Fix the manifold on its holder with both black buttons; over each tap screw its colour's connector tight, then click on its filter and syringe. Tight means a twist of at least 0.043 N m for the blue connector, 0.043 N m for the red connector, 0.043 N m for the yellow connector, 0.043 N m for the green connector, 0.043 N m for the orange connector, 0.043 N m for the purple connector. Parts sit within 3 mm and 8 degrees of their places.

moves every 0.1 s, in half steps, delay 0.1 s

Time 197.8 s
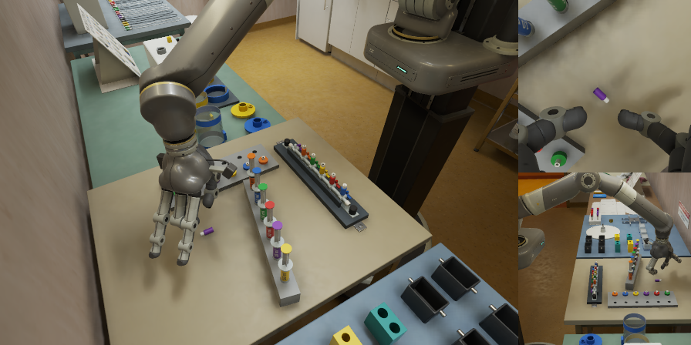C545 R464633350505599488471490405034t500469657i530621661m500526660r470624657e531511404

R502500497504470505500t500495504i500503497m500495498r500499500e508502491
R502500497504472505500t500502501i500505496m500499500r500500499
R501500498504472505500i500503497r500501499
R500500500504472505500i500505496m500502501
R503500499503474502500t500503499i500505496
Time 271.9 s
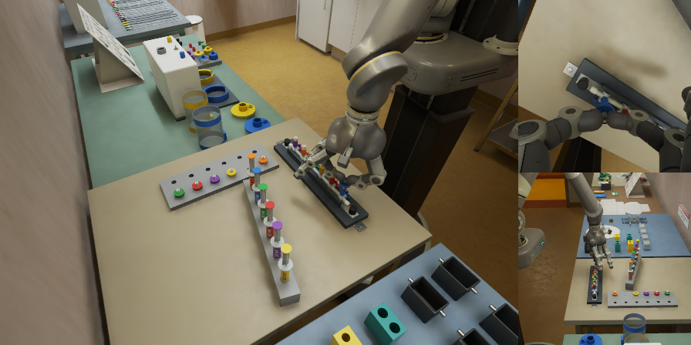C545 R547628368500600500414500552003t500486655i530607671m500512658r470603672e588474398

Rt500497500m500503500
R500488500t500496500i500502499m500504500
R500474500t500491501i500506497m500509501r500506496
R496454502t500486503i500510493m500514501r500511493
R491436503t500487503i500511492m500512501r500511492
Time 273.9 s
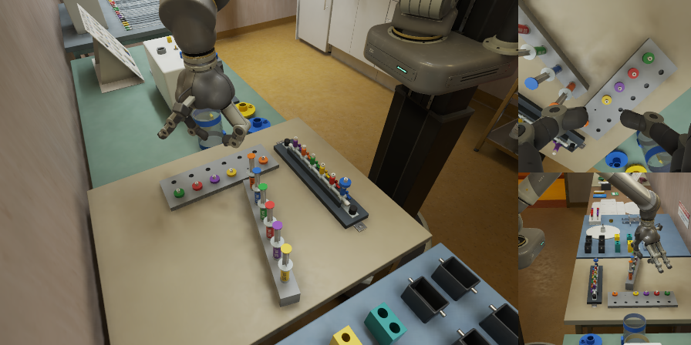C545 R470606381501600501408501538038t500468658i530620661m500529660r470624657e551487404

R444586509499498502500e445570485
R466588504i500503497
R482582502i500503497
R492570502i500503497
R497558501i500503497
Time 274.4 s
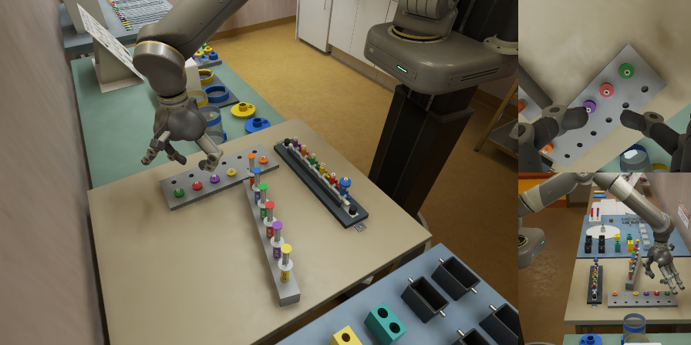C545 R455630383502600501407501536037t500468658i530617663m500529660r470624657e535508401

R500544500499498502500
R501530498
R500516500
Ri500506495
R500500500
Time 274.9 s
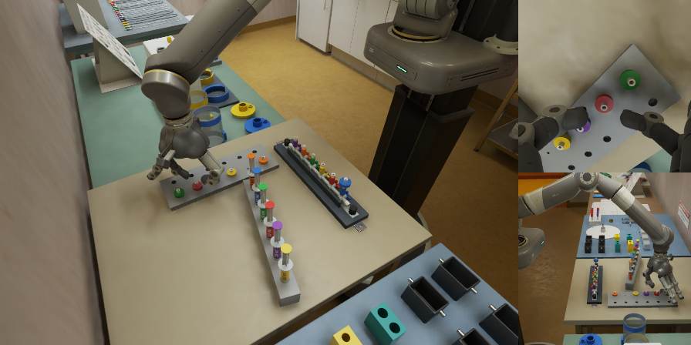C545 R455639383501600500406501535037t500468658i530615665m500529660r470624657e533512401

hold
Ri500505496
R498506499i500505496
R498516496501502503500i500505496
R498524496i500504496
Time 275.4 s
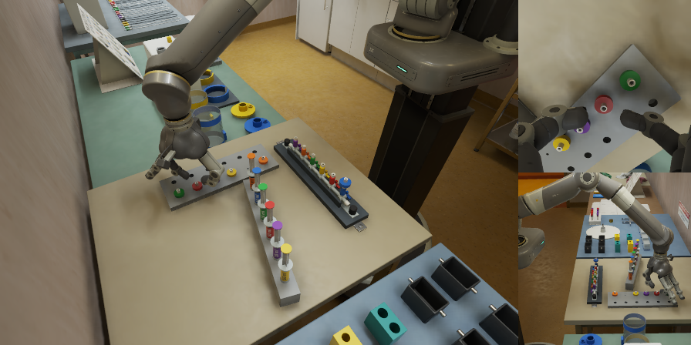C545 R455639383501600500406501535037t500468658i530620661m500529660r470624657e532513401

R501526498
R499524502
R499518502
R500510500
hold
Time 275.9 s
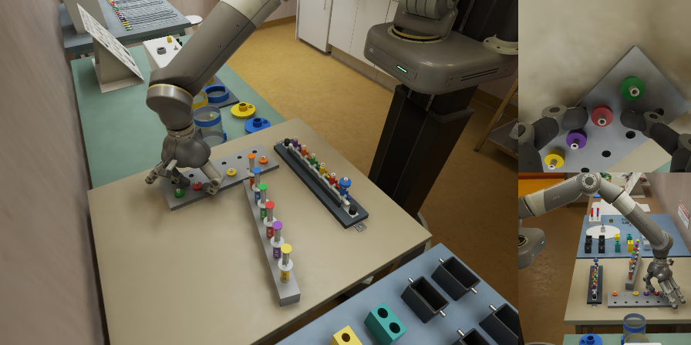C545 R454646383500600500407500536037t500468658i530624657m500529660r470624657e531517400

Rm500501500
hold
Rt500501500m500499500
Rt500505500m500495500
hold
Rm500495500
Rt500503500m500495500
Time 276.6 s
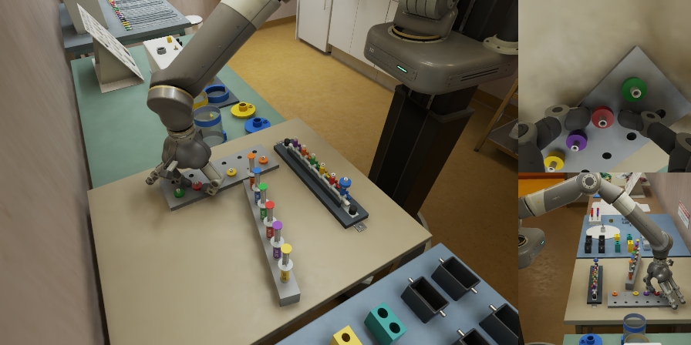C545 R454646383500600500407500536029t500472658i530624657m500525660r470624657e531517400

Rt500503500m500495500
Rt500503500m500495500
Rt500499500m500499500
Rt500501499i500498502m500496498r500498502
Rt500504498i500493506m500492496r500493506
Rt500506497i500493506m500490495r500493506
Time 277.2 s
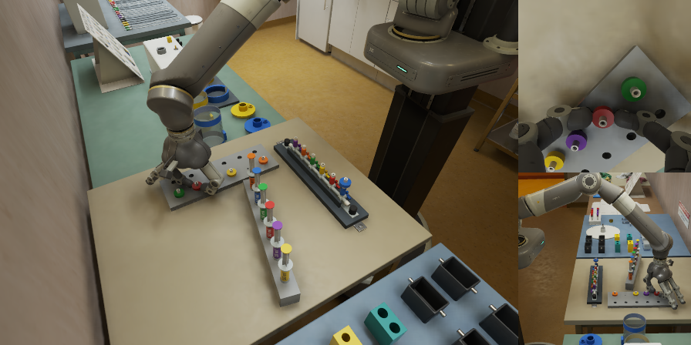C545 R454646383500600500407500536024t500474658i530624658m500520660r470623658e531517400

R500490500i500492506r500492506
R500474500t500507497i500492506m500490496r500492506
R503452499i500492506r500492506
R503432499i500492505r500492505
R507414500i500492505r500492505
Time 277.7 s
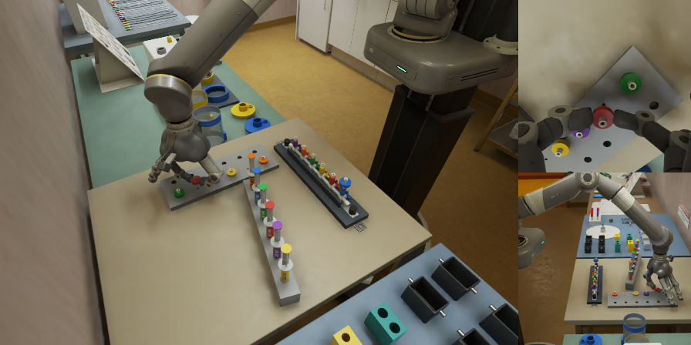C545 R455638383500600500407500536021t500475657i530611667m500519659r470611667e533513400

R513398502500498500500i500492505r500492505
R527390499i500492505r500492505
R543392497501496498500i500492504r500492504
R565408495501494498500
R591432493501494498500
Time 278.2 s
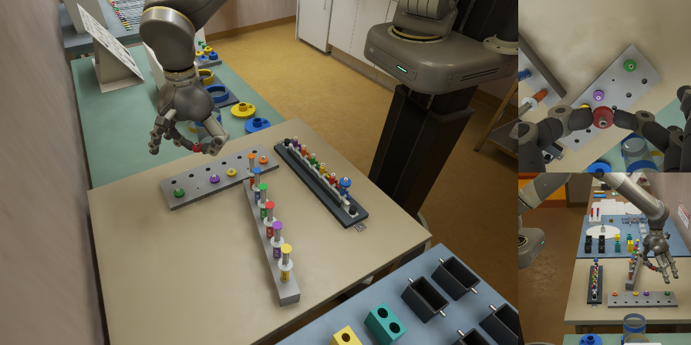C545 R465608382499600500406499533021t500475657i530598675m500519660r470598675e548489405

R610458493501492498500i500497501r500497501
R617482493501492498500
R620498492501492498500
R620502492501492498500e573458512
R621500494502492497500
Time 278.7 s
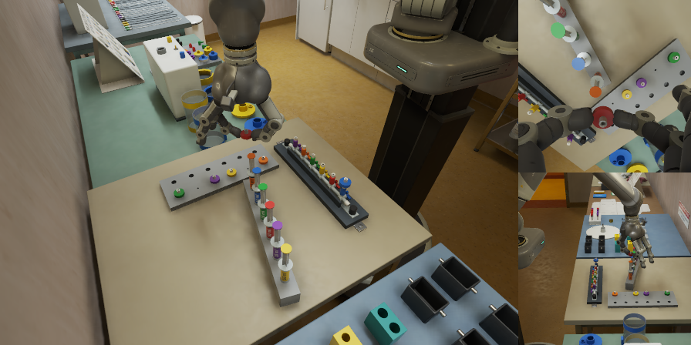C545 R493603380499600499404499527021t500475657i530595676m500519660r470595676e565475409

R623500492502490497500
R620504492501490498500
R619508494501492498500
R610524493501492498500
R595546493501494498500
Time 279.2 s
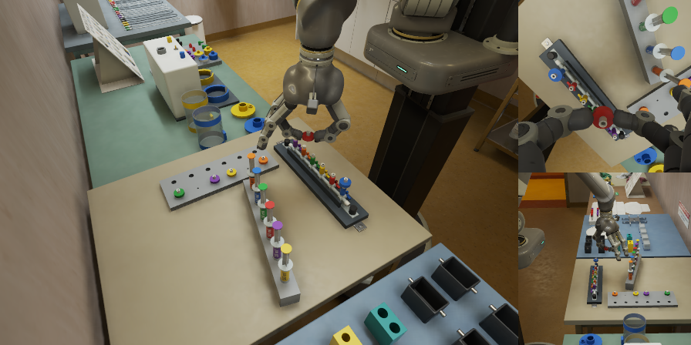C545 R527604378499600500402499519021t500475657i530595676m500519660r470595676e584465416

R570562496501496498500
R543568497
R523566498498498499500
R512558500
R504542501
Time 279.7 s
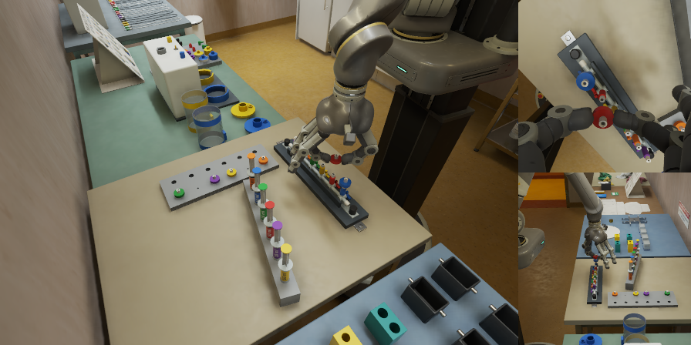C545 R541622377499600501401499516021t500475657i530595676m500519660r470595676e585468409

R502530501
R499518502
hold
hold
hold
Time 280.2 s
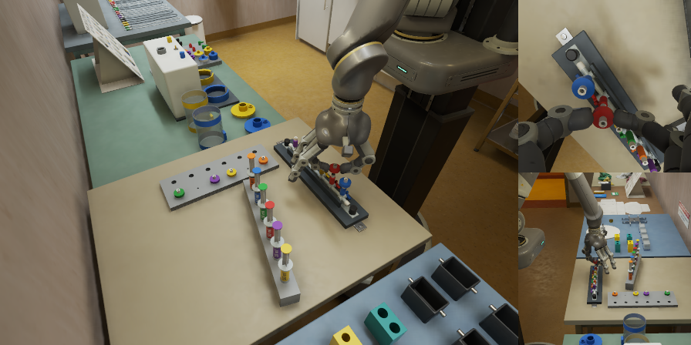C545 R541627377499600500401499516021t500475657i530595676m500519660r470595676e581472404

hold
R500500500
R500502500
R500506500501500503500
R500508500
R500510500
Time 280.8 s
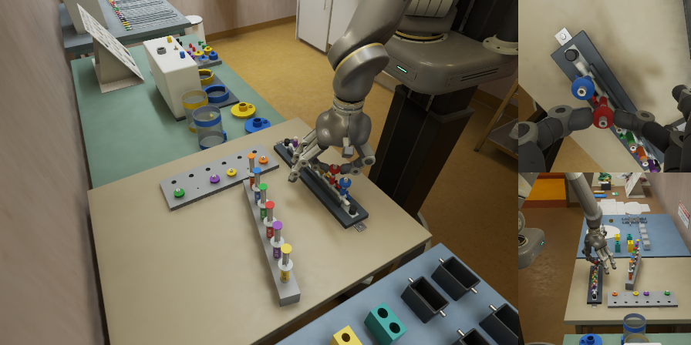C545 R542629377498600500401498516021t500475657i530595676m500519660r470595676e581472403

R499510502
R500508500
hold
R500500500
hold
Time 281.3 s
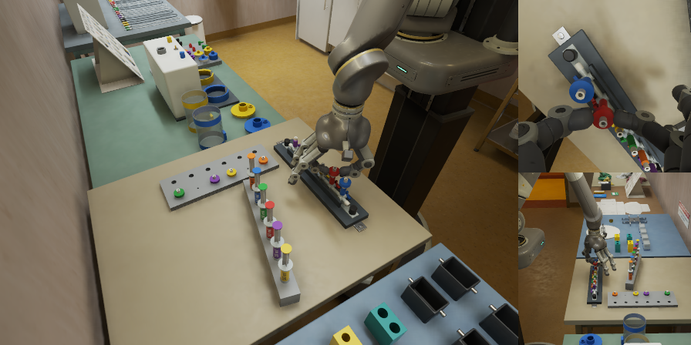C545 R541630377498600500401498516021t500475657i530595676m500519660r470595676e580473402

hold
Rt500504499m500492497
Rt500501500m500498499
Rt500499500m500501500
Rt500498500m500502500
Rt500496500m500503500
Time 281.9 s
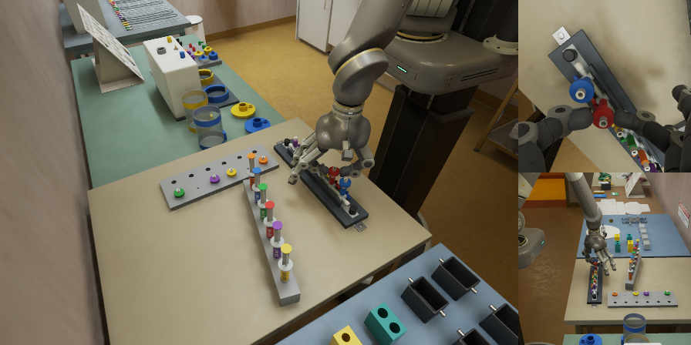C545 R542630377498600500401498516025t500473658i530595676m500521660r470595676e580473403

Rt500495500i500502499m500505500r500502499
Rt500495500i500515492m500507500r500515492
Rt500498500i500517491m500505500r500517491
Ri500516490r500516490
Ri500515489r500515489
R500498500i500513490r500513490
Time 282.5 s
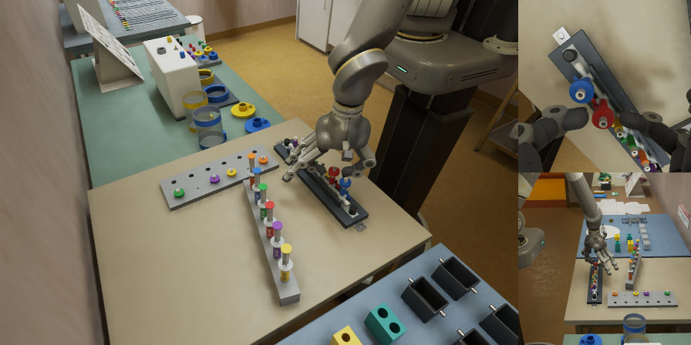C545 R541630377498600500401498516036t500469657i530611667m500528660r470611668e580473402

R502488501
R502476501499500497500r500505496
R503472499i500502498
R500476500
R500486500
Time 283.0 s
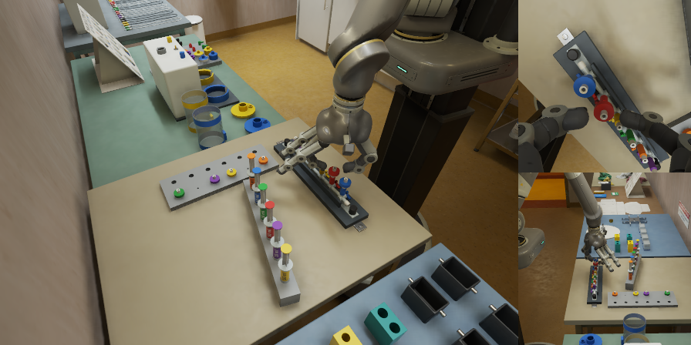C545 R542626377499600500401499516036t500469657i530624658m500528660r470624657e582471405

R502496501501500498500
hold
hold
Rt500505501m500495500
R500502500t500512501m500488500
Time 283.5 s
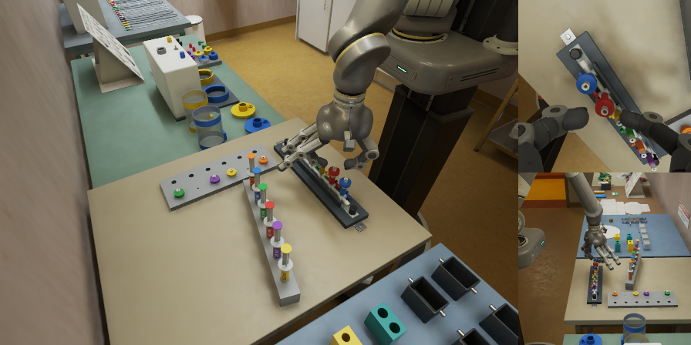C545 R542624377500600500401500516036t500469657i530624657m500528660r470624657e583470407

Rt500512500m500488500
R500504500t500499499m500499499
R500504500t500502498i500497503m500494497r500497503
Rt500499500i500501500m500497500r500501500
R500502500t500503500
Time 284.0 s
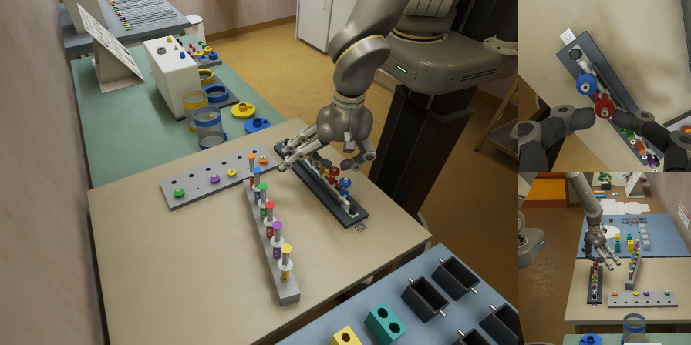C545 R542625377500600500401500516017t500477657i530624658m500517659r470624658e582470406

R500504500t500504500i500501499r500501499
R500504500t500503499i500499501m500496498
R500506500t500508496i500494505m500488493r500497503
R500510500t500501499i500499500m500498499r500501499
R500512500t500504498i500496503m500495498r500499501
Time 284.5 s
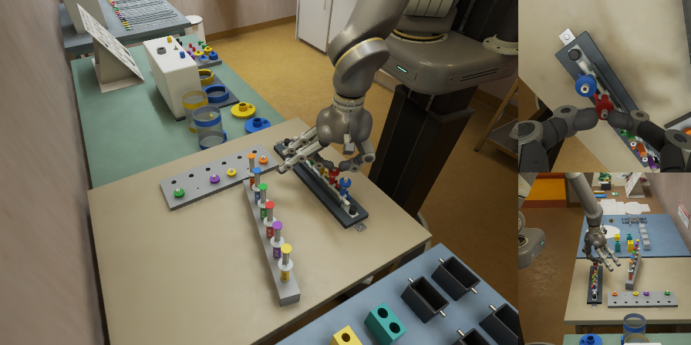C545 R542626377500600500401500516004t500483656i530622659m500510656r470622659e581471405

R502512501t500499502i500504497m500507504r500503497
R502512501t500499503m500507505r500502498
R501514503m500508505
R501518503t500498504m500507505r500503497
R501524503m500507505
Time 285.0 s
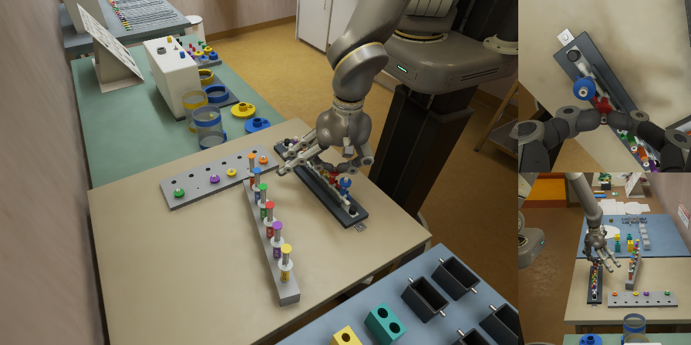C545 R542628377500600500401500516006t500484656i530625657m500513658r470622659e580472404

R501528503t500497505m500508506
R501530503
Rt500499503i500499501m500502503r500502498
R497502501t500501501i500496504m500496500r500499501
Rt500504500i500492507m500491498r500495504
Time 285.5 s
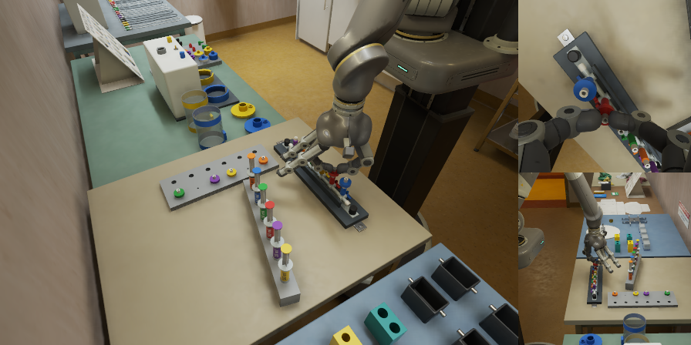C545 R542628377500600500401500515006t500485655i530625657m500514657r470622660e581472404

R499504502500500500500t500505498i500491507m500491496r500492506
Rt500505499i500492507m500491497r500491507
Rt500505499i500492506r500492506
Ri500492505r500492505
R502502504t500503499i500498502m500496498r500498501
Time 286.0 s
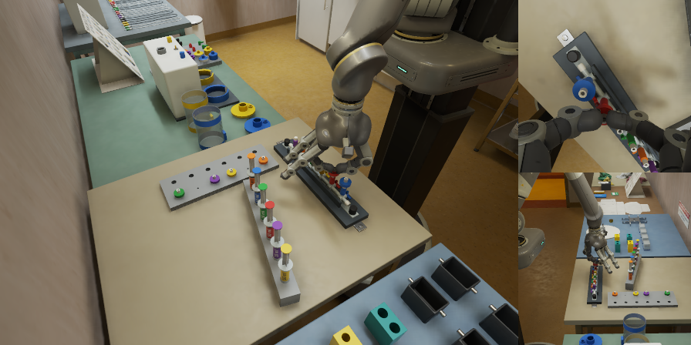C545 R542628377500600500401500515003t500486656i530614666m500512658r470612667e580472404

R502498504500502500500t500500499i500504497m500500499r500505497
R501496503t500498500i500506496m500502500
R499496502t500497500m500503500
R499488502t500496500m500504500
R500474500t500491500i500503498m500508500r500503498
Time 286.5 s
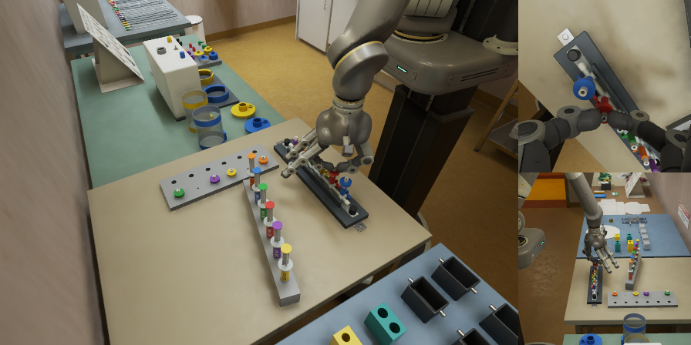C545 R542627377500600500401500516006t500484656i530615665m500514658r470614666e581471405

R497454501t500486503i500506495m500513502r500506495
R491436503i500507494m500512502r500507494
R473424509t500491502i500505496r500505496
R448420514500502500500i500505496m500504501r500505496
R422432521501504498500i500505496r500505496
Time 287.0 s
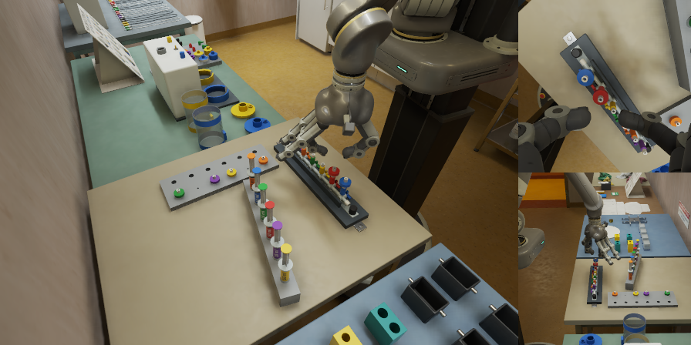C545 R538611379500600499401500516035t500470658i530621660m500528660r470619662e587463418

R399456527503504499500r500504496
R385480530503504499500m500501500
R384494531500504500500
R383502533500504500500
R383504533502504501500
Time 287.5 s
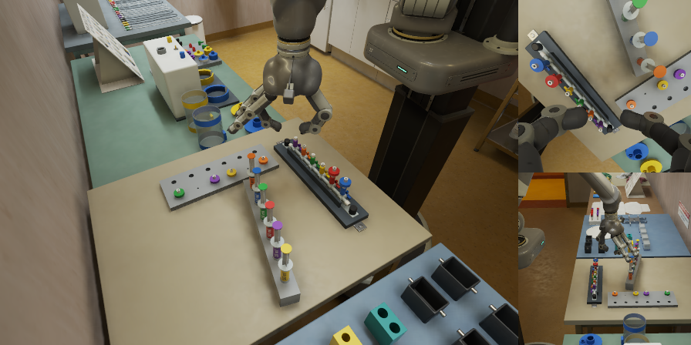C545 R512602385501600500402501520038t500468658i530624657m500529660r470624657e577466417

R388520529501504503500t500500499
R398546528499504502500
R417570524
R441590517499502502500
R466594509
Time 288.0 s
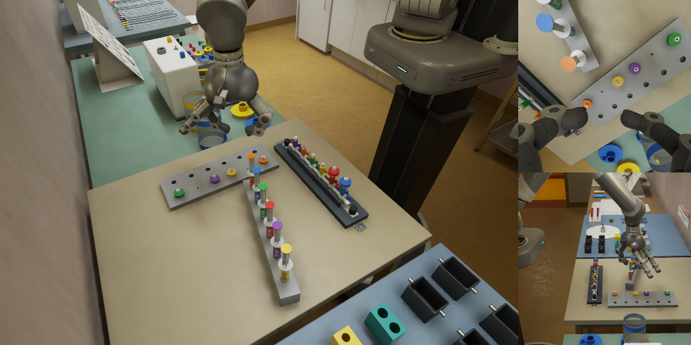C545 R481614394501600500403501523038t500468658i530625657m500529660r470624657e552483409

R482586505e459550475
R491574503e470542480
R496560499
R500546500
R503534499
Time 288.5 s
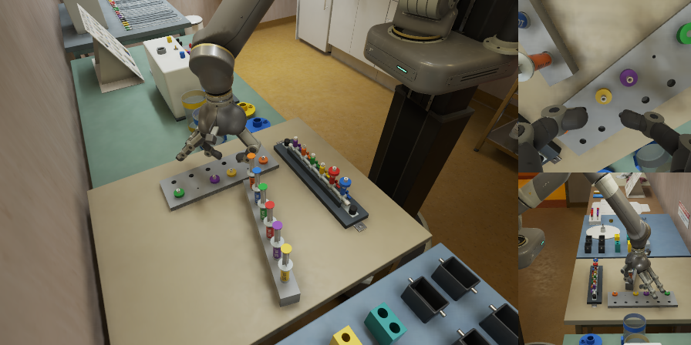C545 R476635395501600500403501524038t500468658i530625657m500529660r470624657e542494405

R503520499
R500508500
hold
hold
hold
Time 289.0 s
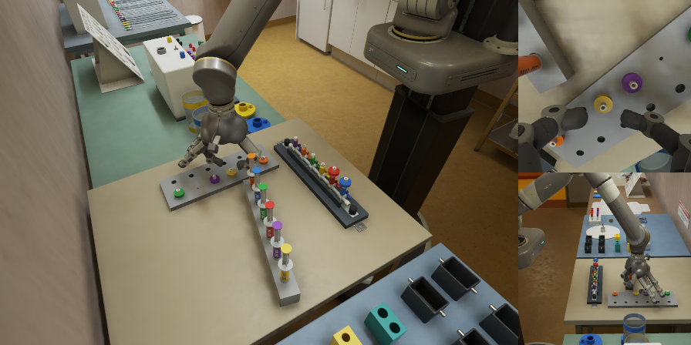C545 R477639395500600500403500524038t500468658i530625657m500529660r470624657e541496405

R499510497500502500500
R499520494
R501526496
R499526497
R500522500
